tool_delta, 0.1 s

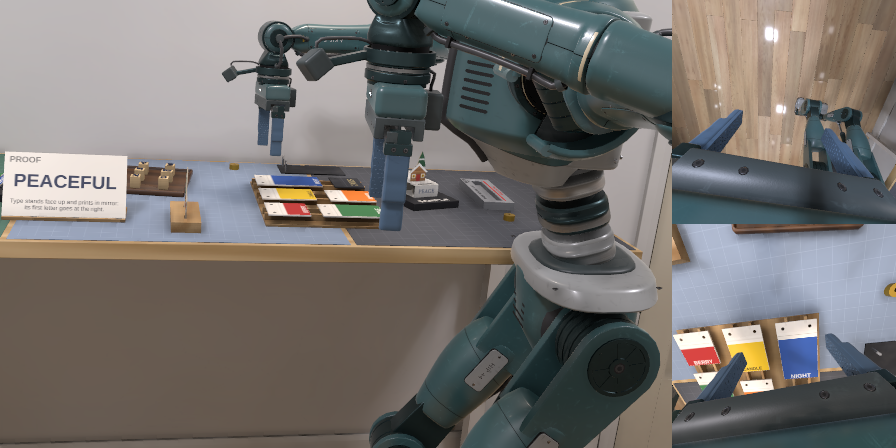R -105 346 1669, 0 100 -5, -28 4 96, 110. L 67 221 832, 0 100 0, -4 0 100, 110. Base. Camera 1264, 2 29 96, 100 -8 0

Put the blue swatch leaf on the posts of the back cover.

R505502499497499507500 L500500500 B500500500
